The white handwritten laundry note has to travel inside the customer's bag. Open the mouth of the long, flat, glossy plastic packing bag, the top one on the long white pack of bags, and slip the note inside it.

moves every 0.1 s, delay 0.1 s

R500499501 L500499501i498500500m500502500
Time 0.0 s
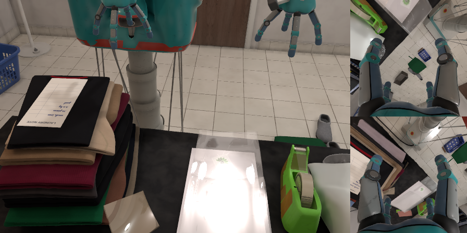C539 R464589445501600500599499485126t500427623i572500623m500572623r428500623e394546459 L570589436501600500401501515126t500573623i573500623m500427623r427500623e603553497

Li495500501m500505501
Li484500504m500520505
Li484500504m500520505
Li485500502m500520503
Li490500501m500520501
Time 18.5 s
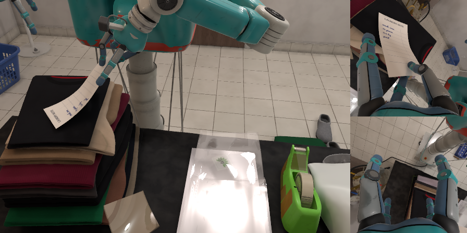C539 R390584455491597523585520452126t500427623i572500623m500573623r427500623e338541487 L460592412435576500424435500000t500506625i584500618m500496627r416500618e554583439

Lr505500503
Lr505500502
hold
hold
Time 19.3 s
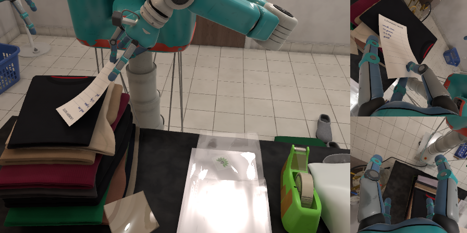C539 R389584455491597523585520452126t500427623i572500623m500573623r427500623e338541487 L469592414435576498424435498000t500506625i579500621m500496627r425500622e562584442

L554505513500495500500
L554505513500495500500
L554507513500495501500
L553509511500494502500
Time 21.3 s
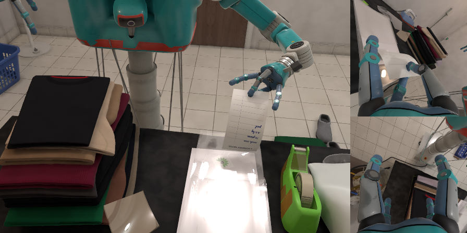C539 R390584455491597523585520452126t500427623i572500623m500573623r427500623e338541487 L552630434424525440480403485000t500506625i579500621m500496627r425500622e590626540

L502532507
L502529507
L502527507
L502526506
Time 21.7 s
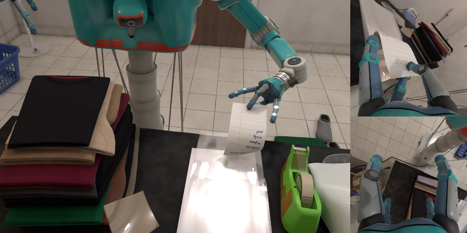C539 R390584455491597523585520452126t500427623i572500623m500573623r427500623e338541487 L554646438425522438483402486000t500506625i579500621m500496627r425500622e583632543

L502526506
L501520505
L500509503
hold
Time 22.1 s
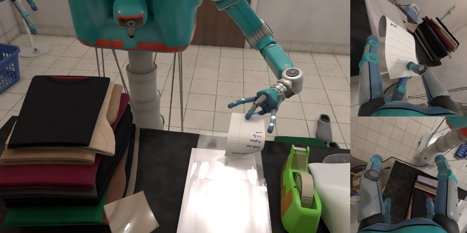C539 R390584455491597523585520452126t500427623i572500623m500573623r427500623e338541487 L555656440425522438483402486000t500506625i579500621m500496627r425500622e579635544

L500499500
hold
L501499501
L503499508
L505499516
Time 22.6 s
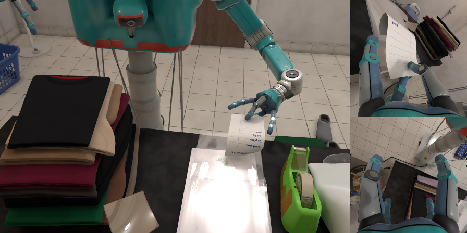C539 R390584455491597523585520452126t500427623i572500623m500573623r427500623e338541487 L555657441425522438483402486000t500506625i579500621m500496627r425500622e579635544

L506498521
L507498522
L507499521
L506499520
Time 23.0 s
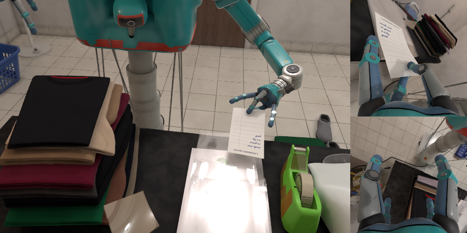C539 R390584455491597523585520452126t500427623i572500623m500573623r427500623e338541487 L558657450425522438483403486000t500506625i579500621m500496627r425500622e578633551

L504498513
hold
hold
hold
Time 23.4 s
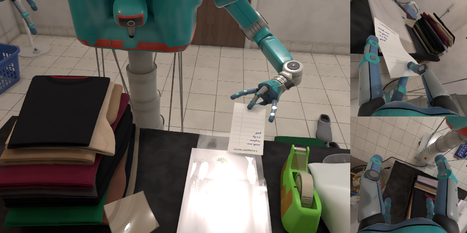C539 R390584455491597523585520452126t500427623i572500623m500573623r427500623e338541487 L559657454425522438483402486000t500506625i579500621m500496627r425500622e577631555

hold
hold
L495500493500502500500
L490501485500503500500
L488500481500503500500
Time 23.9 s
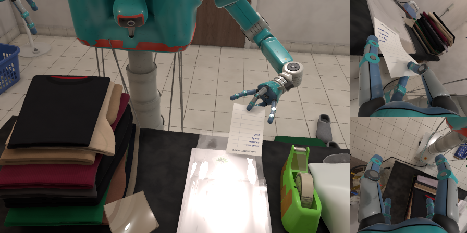C539 R390584455491597523585520452126t500427623i572500623m500573623r427500623e338541487 L558657452424522439483402487000t500506625i579500621m500496627r425500622e577632554

L489499481500503500500
L492499481500503500500
L495500480
L495499479
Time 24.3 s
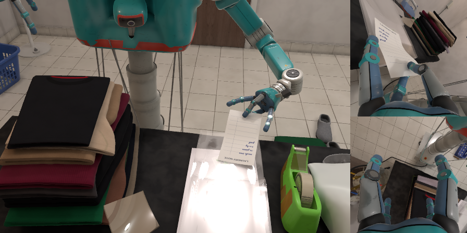C539 R390584455491597523585520452126t500427623i572500623m500573623r427500623e338541487 L554657443421522443482402487000t500506625i579500621m500496627r425500622e579635545

L495499481500501500500
L497499488
hold
hold
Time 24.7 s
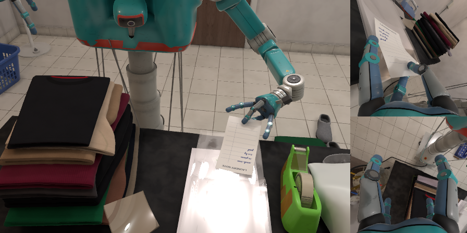C539 R390584455491597523585520452126t500427623i572500623m500573623r427500623e338541487 L553658437420522443482402487000t500506625i579500621m500496627r425500622e581636538

L500498501
L500498500
L501499495501500504500
L502500490502500507500
L501500486502500506500
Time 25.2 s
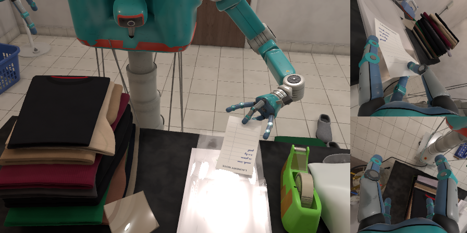C539 R390584455491597523585520452126t500427623i572500623m500573623r427500623e338541487 L553657436420521443484402487000t500506625i579500621m500496627r425500622e581637537

L499499485
L498498485
L498499485
L497499485
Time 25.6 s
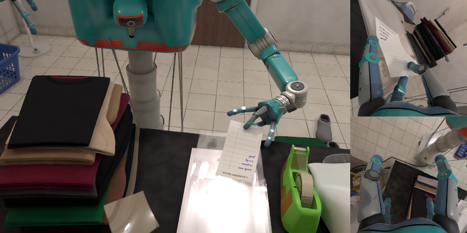C539 R390584455491597523585520452126t500427623i572500623m500573623r427500623e338541487 L553658430419517444489402485000t500506625i579500621m500496627r425500622e581638530

L498499485
L498498485
L498499486
L498499491
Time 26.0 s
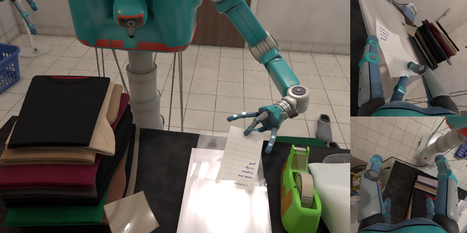C539 R390584455491597523585520452126t500427623i572500623m500573623r427500623e338541487 L552657423419517444489402485000t500506625i579500621m500496627r425500622e581639524

hold
hold
hold
L496499493500498500500
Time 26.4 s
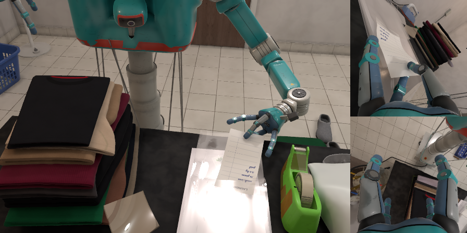C539 R390584455491597523585520452126t500427623i572500623m500573623r427500623e338541487 L551658420419517444489402485000t500506625i579500621m500496627r425500622e581639521

L492499486500497499500
L490498482500496499500
L490498482500496498500
L490499481500495498500
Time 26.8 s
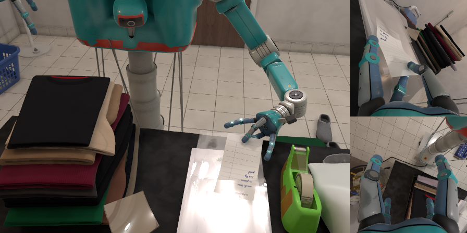C539 R390584455491597523585520452126t500427623i572500623m500573623r427500623e338541487 L549658415422518441489402485000t500506625i579500621m500496627r425500622e580640518

L491498481501495497500
L491498481501495496500
L491498480501494496500
L491498480501494496500
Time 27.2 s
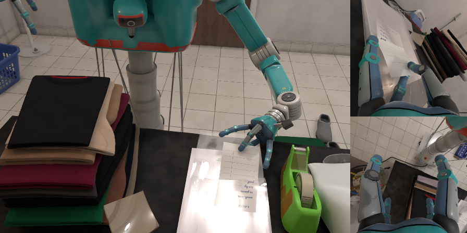C539 R390584455491597523585520452126t500427623i572500623m500573623r427500623e338541487 L545658406427522436486403483000t500506625i579500621m500496627r425500622e579640513

L491498480501495496500
L491499480501495497500
L492499482501495497500
L495498489500496498500
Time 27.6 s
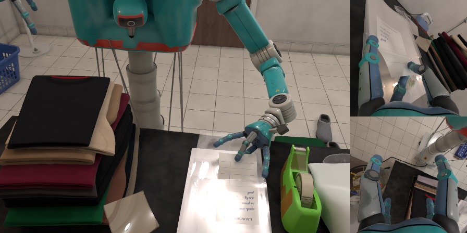C539 R390584455491597523585520452126t500427623i572500623m500573623r427500623e338541487 L541658397434527430482404480000t500506625i579500621m500496627r425500622e579640507

L498498497
hold
hold
hold
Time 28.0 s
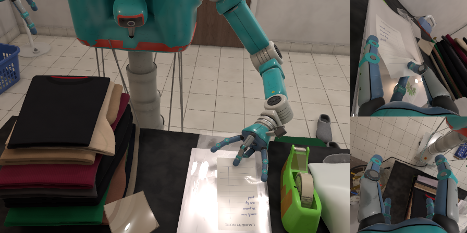C539 R390584455491597523585520452126t500427623i572500623m500573623r427500623e338541487 L540658394437528428481404479000t500506625i579500621m500496627r425500622e579639505

hold
hold
L500497500505501495500t500485491m500524486r499500500e510490495
L499495500510501491500t500496496i505500497m500511494r494500497
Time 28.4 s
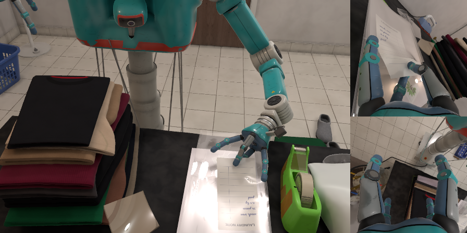C539 R390584455491597523585520452126t500427623i572500623m500573623r427500623e338541487 L540658394437528428481404479000t500506625i579500621m500496627r425500622e579639505

L499493501512500489500t500516499i510500494m500488499r487500493
L499495503512500489500t500526500i515500489m500471498r484500490
L500494507511500490500t500524499m500466498r487500492
L502495511509500491500t500516499m500476497r492500494
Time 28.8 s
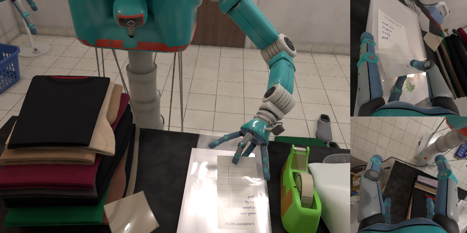C539 R390584455491597523585520452126t500427623i572500623m500573623r427500623e338541487 L540656395442549435467413464017t500519624i589500615m500489626r414500616e588630500

L502495513508500492500t500507499i505500496r494500495
L501495512509500493500m500497499
L498495509509498493500i505500496m500499500r498500498
L496494504508494494500
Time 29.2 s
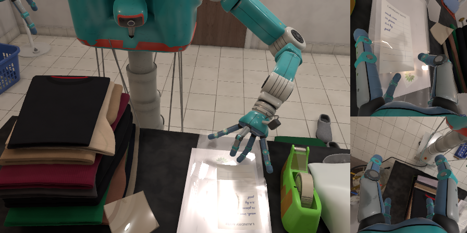C539 R390584455491597523585520452126t500427623i572500623m500573623r427500623e338541487 L541655400449564442457423452056t500535623i593500611m500466623r407500611e593623498

L495494498507490495500
L494494492505488496500r498500498
L492494490505487497500
L492494490505487497500r498500498
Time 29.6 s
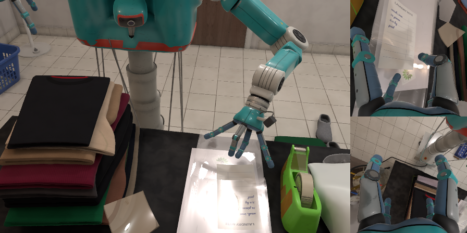C539 R390584455491597523585520452126t500427623i572500623m500573623r427500623e338541487 L539654399462573443459432439056t500535623i595500609m500465623r408500612e592622493

L496495494502491498500r498500498
Lr498500498
L500498501500500500500
hold
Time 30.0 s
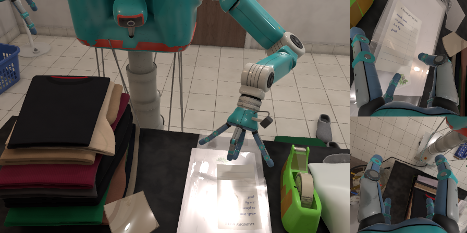C539 R390584455491597523585520452126t500427623i572500623m500573623r427500623e338541487 L538652396472576442466435432056t500535623i595500609m500465623r409500613e589624489

Lr496500497
Li502500498r492500493
Li494500505
hold
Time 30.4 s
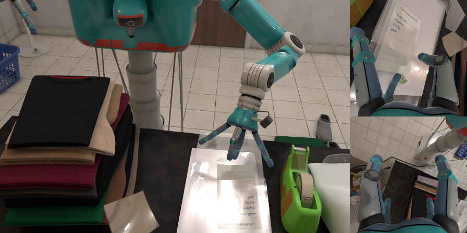C539 R390584455491597523585520452126t500427623i572500623m500573623r427500623e338541487 L537652396472576442465436432056t500535623i596500609m500465623r407500612e589624488

Li494500505
Li494500504
hold
Li495500503
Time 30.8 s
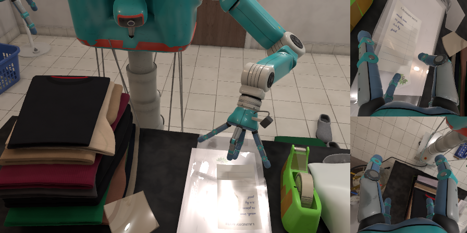C539 R390584455491597523585520452126t500427623i572500623m500573623r427500623e338541487 L538652396471576442465436432056t500535623i588500616m500465623r404500609e589624488

Li494500504
Li494500504
Li496500502
Li500500499
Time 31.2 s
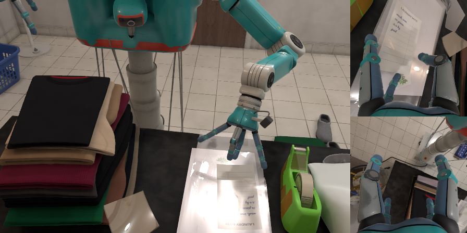C539 R390584455491597523585520452126t500427623i572500623m500573623r427500623e338541487 L538652396471576442465436432056t500535623i581500620m500465623r404500608e589624488

Li501500499
Li498500501
L502499500500499500500i495500502
L509501497500496500500i496500502
L516503493500493500500i497500501
